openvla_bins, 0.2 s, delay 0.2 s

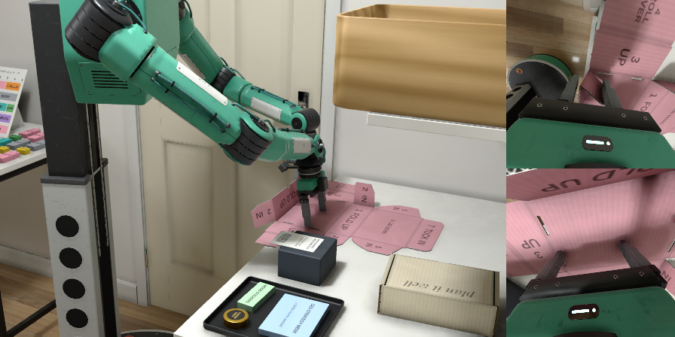R 183 135 1784, 15 95 26, 45 -30 84, 110. L 172 50 1941, 5 95 32, 89 10 -44, 46. Base. Camera 749, 1 -94 -34

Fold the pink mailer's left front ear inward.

128 128 128 128 128 128 255 125 130 122 128 128 128 16 128 128 128
